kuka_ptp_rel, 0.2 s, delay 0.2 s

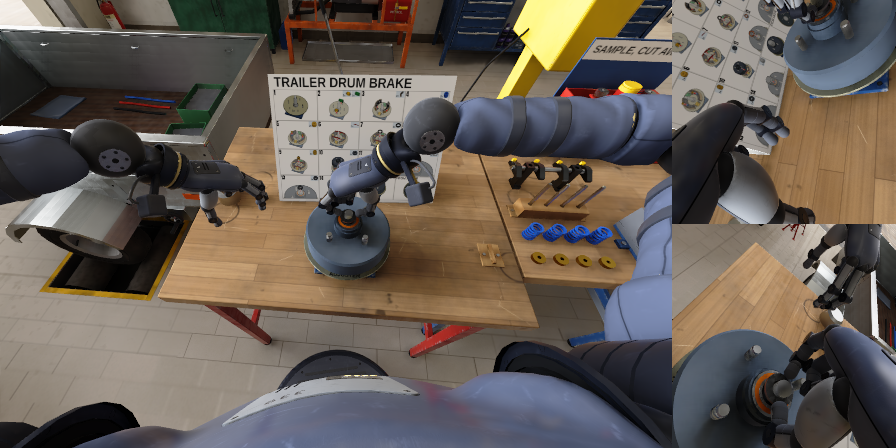R joints 96 50 -99 124 95 -47 -7, 408 -70 995, 0 0 -100, 20 98 0, 14, tips 17 26 107, 18 66 108, 7 44 66, -10 42 59, -21 40 53. L joints 107 60 -113 121 99 -42 -9, 450 150 988, 0 0 -100, -42 91 0, 75, tips 15 -2 124, 24 -92 125, 6 -92 125, -10 -40 66, -21 -39 60. Torso joints 700. Base. Head -7 56. Camera 121 -9 1399, 55 -7 -83, -13 -99 0

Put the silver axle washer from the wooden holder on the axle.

R: PTP_REL {A1 -0.08, A2 -0.16, A3 -0.04, A4 -0.12, A5 -0.10, A6 0.07, A7 0.06}
R: GRIP(0.0)
L: PTP_REL {A1 -0.03, A2 -0.03, A3 0.01, A4 -0.07, A5 0.06, A6 0.00, A7 -0.07}
L: GRIP(75.0)
